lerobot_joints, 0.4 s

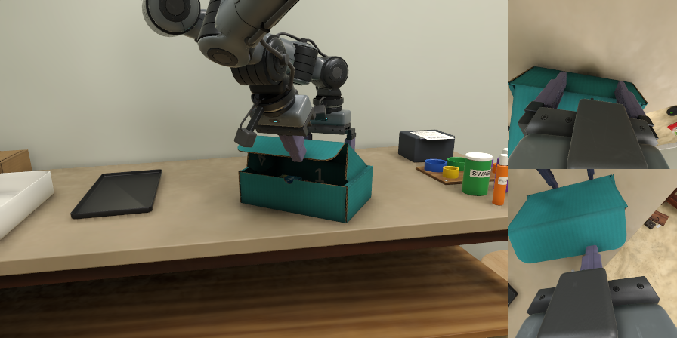R joints -40 8 -54 102 58 -21 1, 154 -55 145, 60 -5 -80, -8 -100 0, 0. L joints 9 -7 -41 62 0 -73 38, 373 -41 69, 1 0 -100, -7 -100 0, 93. Torso joints 713. Base. Camera -501 -320 317, 84 46 -28, 47 -88 -4
{"right_j1.pos": -39.9, "right_j2.pos": 8.2, "right_j3.pos": -53.7, "right_j4.pos": 102.3, "right_j5.pos": 57.8, "right_j6.pos": -20.6, "right_j7.pos": 0.5, "right_grip.pos": 0, "left_j1.pos": 9.3, "left_j2.pos": -7.4, "left_j3.pos": -41.0, "left_j4.pos": 61.5, "left_j5.pos": -0.5, "left_j6.pos": -72.9, "left_j7.pos": 37.7, "left_grip.pos": 99, "t1.pos": 713.0, "forward.pos": 0.0, "left.pos": 0.0, "turn_left.pos": 0.0}

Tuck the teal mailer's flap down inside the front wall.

{"right_j1.pos": -35.3, "right_j2.pos": 5.5, "right_j3.pos": -47.8, "right_j4.pos": 101.4, "right_j5.pos": 52.7, "right_j6.pos": -36.7, "right_j7.pos": -1.2, "right_grip.pos": 0, "left_j1.pos": 9.0, "left_j2.pos": -7.5, "left_j3.pos": -41.1, "left_j4.pos": 61.6, "left_j5.pos": -0.7, "left_j6.pos": -73.4, "left_j7.pos": 37.6, "left_grip.pos": 100, "t1.pos": 713.0, "forward.pos": -0.1, "left.pos": 0.0, "turn_left.pos": 0.0}
